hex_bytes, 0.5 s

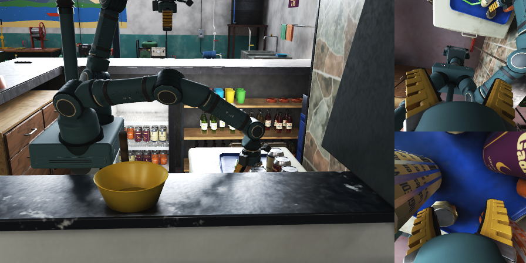R 204 572 1229, 0 100 0, 73 0 -69, 75. L -113 48 1432, 0 100 0, 6 0 -100, 87. Camera 1469, 0 30 95, 100 -1 0

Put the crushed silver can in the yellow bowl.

7FA7638037FE7F39C527F800800800800800800009
